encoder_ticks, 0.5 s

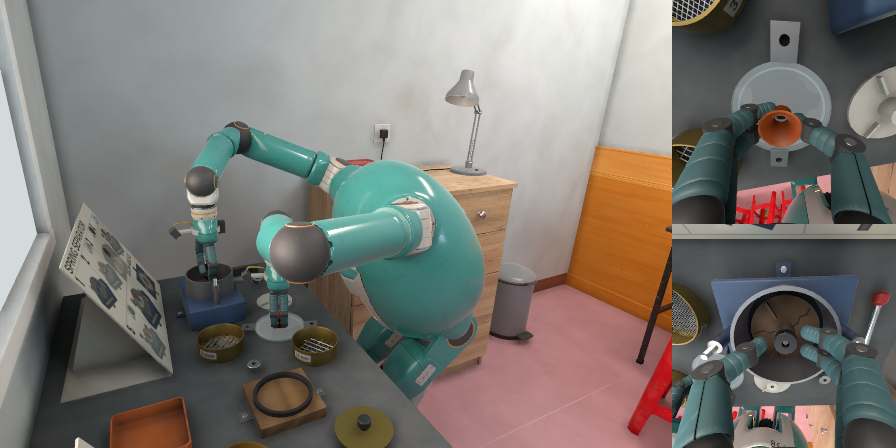R joints 139 46 -98 95 113 -76 153, 498 -18 884, 0 0 -100, 18 -98 0, 36, tips 0 -27 145, 12 26 146, -12 26 146. L joints 117 64 -85 137 -89 79 -2, 347 115 806, 0 1 -100, -19 -98 -1, 15, tips 0 15 144, 12 -16 146, -12 -17 146. Torso joints 354. Base. Camera 500 985 1348, -30 -90 -33, -95 31 2
3625,2566,930,3129,3329,1186,3789,36,0,-27,145,12,26,146,-12,26,146,3376,2777,1086,3612,1030,2947,2025,15,0,15,144,12,-16,146,-12,-17,146,354,0,0,2048

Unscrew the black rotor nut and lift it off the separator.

3624,2566,930,3129,3328,1187,3787,5,0,-11,143,12,13,145,-12,13,145,3374,2780,1086,3612,1029,2944,2024,20,0,19,144,12,-19,146,-12,-20,146,354,0,0,2048
